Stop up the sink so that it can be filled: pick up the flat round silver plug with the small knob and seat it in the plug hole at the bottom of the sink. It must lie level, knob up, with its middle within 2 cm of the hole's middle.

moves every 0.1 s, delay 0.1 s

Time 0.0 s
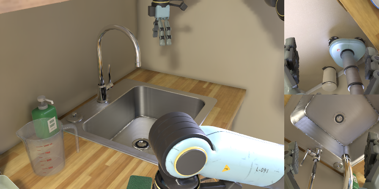C527 R515581528501600500528500404104e587512558 L511614325500600500472500596104e583583346

hold
R501501500500499500500
R502505501501496500500
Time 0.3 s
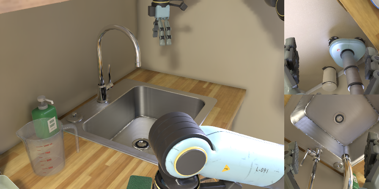C527 R515581528501600500528500404104e587512558 L511614325500600500472500596104e583583346

R503513503502491500500
R504522504503484500500
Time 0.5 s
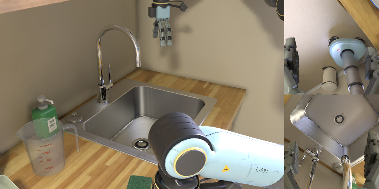C527 R515583528501600501531501405104e587513559 L511614325500600500472500596104e583583346

R505531505504478499500
R506538504506472499500 L501499500
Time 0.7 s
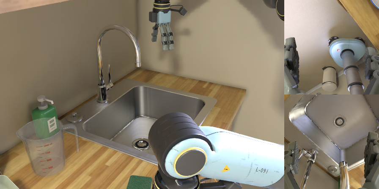C527 R516588529501600503543502410104e587518560 L511614325500600500472500596104e583583346

R507543502507467500500
R507547500507462501500e505555506
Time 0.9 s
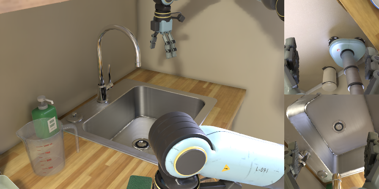C527 R517597530500600508562506422104e587523561 L511614325500600500472500596104e583583346

R506549497508459501500e509561504
R506548492509457502500e509561501
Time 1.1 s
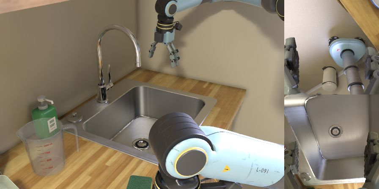C527 R518607530497599512581510442104e588534563 L511614325500600500472500596104e583583346

R506546486510455502500
R505541482512455503500
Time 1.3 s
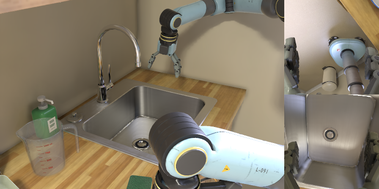C527 R520617528491598516595514471104e590547563 L511614325500600500472500596104e583584346

R505537479513456504500
R504530476514459505500
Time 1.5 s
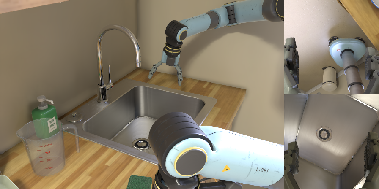C527 R521626524482596520598517505104e593560561 L511614325500600500472500596104e583583346

R504523475515462505500
R504515475516466505500
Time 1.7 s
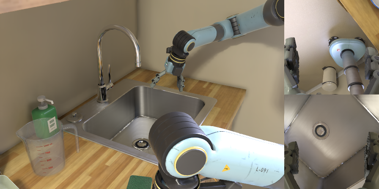C527 R522632520472594522592519535104e598573558 L511614325500600500472500596104e583583346

R505508478516471505500
R506502481516476505500
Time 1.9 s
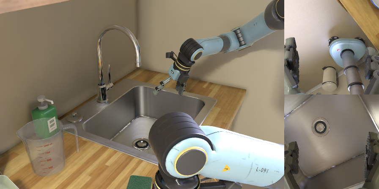C527 R523634515463590525580517558104e603585552 L511614325500600500472500596104e583583346

R506499485515480504500
R506496488514485503500
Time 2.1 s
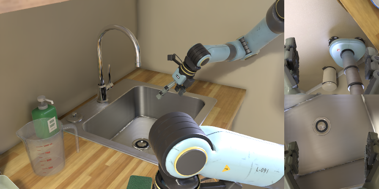C527 R524635511456585528569513572104e609593547 L511614325500600500472500596104e583583346

R506495491512488502500
R506495493510492501500
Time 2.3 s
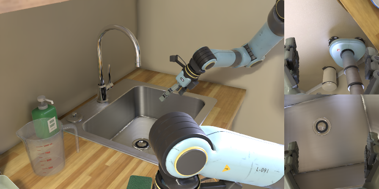C527 R526634508451581531560507579104e613600542 L511614325500600500472500596104e583583346

R505496496507495501500
R503497498504497501500
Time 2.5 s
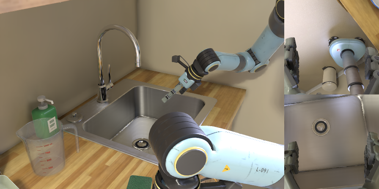C527 R527633507448579533556502583104e617604537 L511614325500600500472500596104e583583346

hold
hold
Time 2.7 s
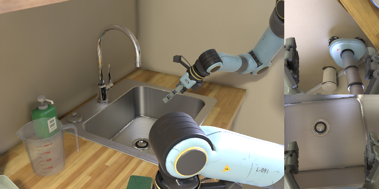C527 R527632507447578534554500584104e618605535 L511614325500600500472500596104e583583346

R487499492500499500500
R472498485500497500489
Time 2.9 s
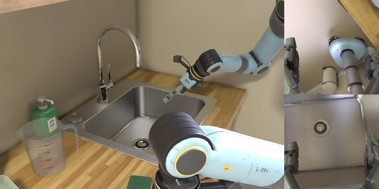C527 R527632507447578534554500584104e618605535 L511614325500600500472500596104e583583346

R458497479500495500500
R451496478501494500481
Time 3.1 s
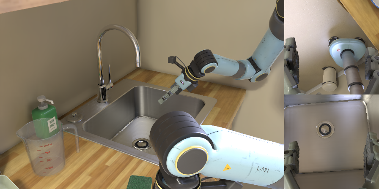C527 R520632503446578532552500586098e615610528 L511614325500600500472500596104e583583346

R446495480501494501500
R444495484500494501486
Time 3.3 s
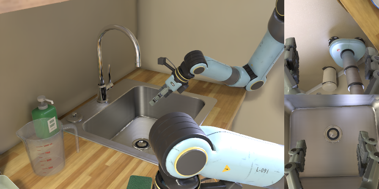C527 R510631498445578530548499588083e608615517 L511614325500600500472500596104e583583346

R443494488500494501500
R442494491500494501474
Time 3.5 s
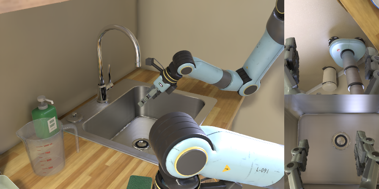C527 R498631494444578528544500590072e599617509 L511614325500600500472500596104e583583346

R442494495500494501500
R442493499500494501500
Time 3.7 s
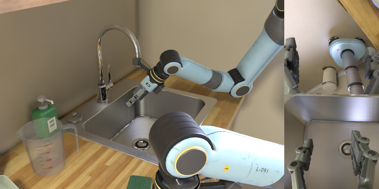C527 R486630492442578526541499591059e590615503 L511614325500600500472500596104e583583346

R442493502500494501500
R442493504500494501500
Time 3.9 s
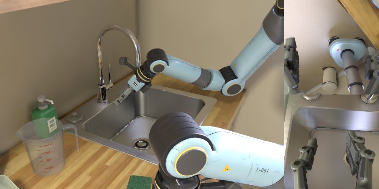C527 R474628492441577524537499593052e581612500 L511614325500600500472500596104e583583346

R443493506500494501500
R443493507500494501500
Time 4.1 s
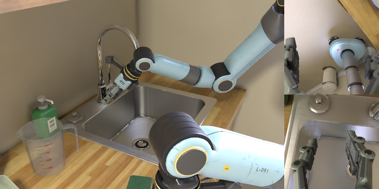C527 R461628492440577521533499595052e572607497 L511614325500600500472500596104e583583346

R446494508500494501500
R450494508500494502500
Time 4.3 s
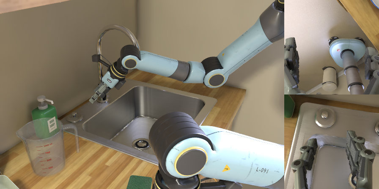C527 R449627492439577518528499596052e563601494 L511614325500600500472500596104e583583346

R459495507500495502500
R469496506500497501500
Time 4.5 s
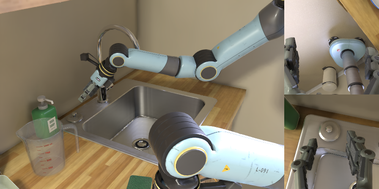C527 R439626493438577516524499597052e555593492 L511614325500600500472500596104e583583346

R483498504
hold
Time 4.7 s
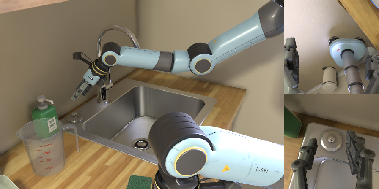C527 R433625494438577515522499598052e549586490 L511614325500600500472500596104e583583346

hold
R501499501
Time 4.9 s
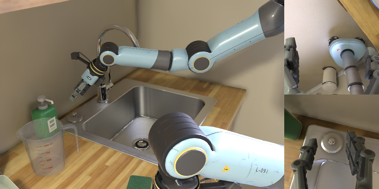C527 R433625494438577515522499597052e548584489 L511614325500600500472500596104e583583346

hold
hold
R501502500 L500502500
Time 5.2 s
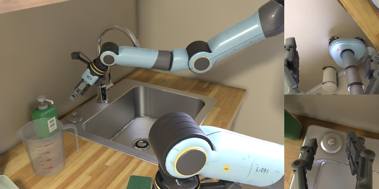C527 R433625494438577515522499597052e548584490 L511614325500600500472500596104e583583346

R501509500e500510501 L500509500e500509500
R501518500e500519501 L501517500e500519500
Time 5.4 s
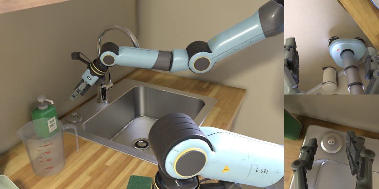C527 R433626494438577515522500597052e548584490 L511615325500600500472500596104e583583346

R500523500e500524501 L501523501e500524500
R499520501e500523501 L500520500e499523500
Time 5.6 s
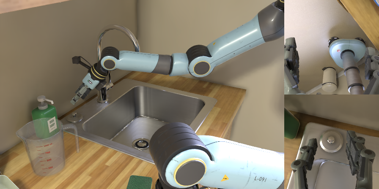C527 R433631494438577515522500597052e548588490 L511619325500600500472500596104e583587346

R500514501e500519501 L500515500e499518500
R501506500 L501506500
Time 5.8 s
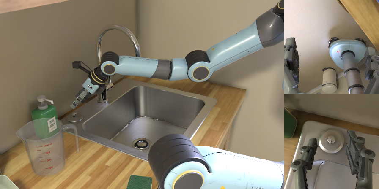C527 R433635494438577515522500597052e548593490 L511624325500600500472500596104e583592346

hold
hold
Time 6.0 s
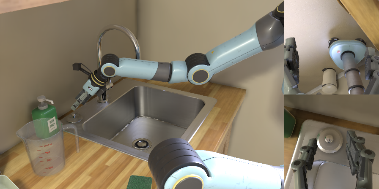C527 R433636494437577515522500597052e548596490 L511624325500600500472500596104e583594346

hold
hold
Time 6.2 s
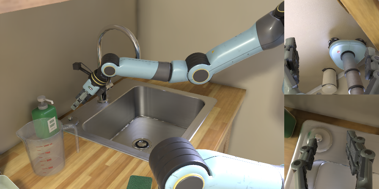C527 R433635494437577515522500597052e548595490 L511624325500600500472500596104e583594346

R494503492500497502500
R487506484500495503500
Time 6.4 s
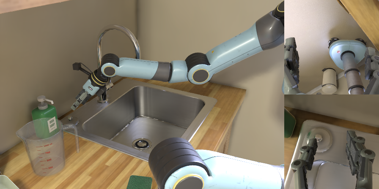C527 R433636494437577515522500598052e548595490 L511624325500600500472500596104e583594346

R485511483500495503500
R487515488500496502500
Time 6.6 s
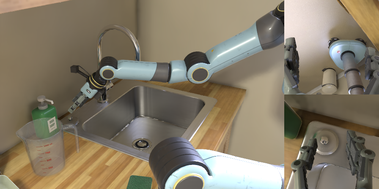C527 R429638490435575512518500598052e547594488 L511624325500600500472500596104e583594346

R492517494
R496515497500499501500
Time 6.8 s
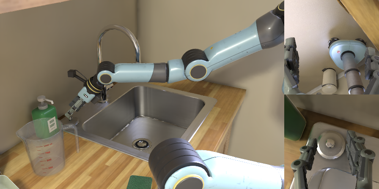C527 R427641488434574510516500599052e544590486 L511624325500600500472500596104e583594346

R498512499
R499509500
